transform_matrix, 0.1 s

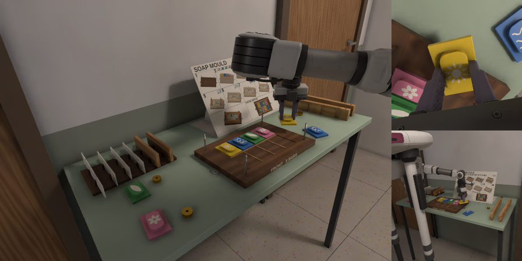R 630 -120 75, 1 -2 -100, -73 -68 0, 33. Base. Camera 169 651 445, 73 -53 -44, -61 -79 -7
matrix: 0.685 -0.729 0.010 0.630 -0.729 -0.685 -0.017 -0.120 0.020 0.005 -1.000 0.075; gripper: 0.033
base: 0.000 0.000 0.000

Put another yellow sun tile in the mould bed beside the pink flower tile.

matrix: 0.885 -0.466 0.003 0.613 -0.466 -0.885 -0.009 -0.056 0.007 0.007 -1.000 0.075; gripper: 0.020
